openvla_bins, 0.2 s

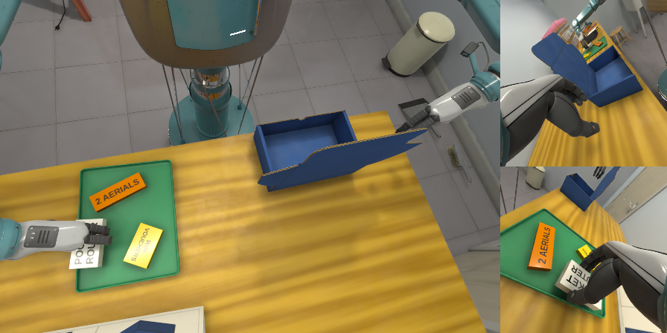R -340 145 526, -9 31 95, 100 4 9, 50, tips 15 10 125, 21 75 125, 4 76 125. L 383 -91 597, -26 40 88, 80 -43 43, 52, tips 15 -13 124, 21 -80 125, 4 -80 126. Base. Camera 1449, 12 -32 -94

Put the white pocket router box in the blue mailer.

135 115 92 128 128 128 95 128 128 128 128 128 128 128 128 128 128 128 128 128 128 128 137 128 128 128 128 128 128 128 128 128 128 128 128
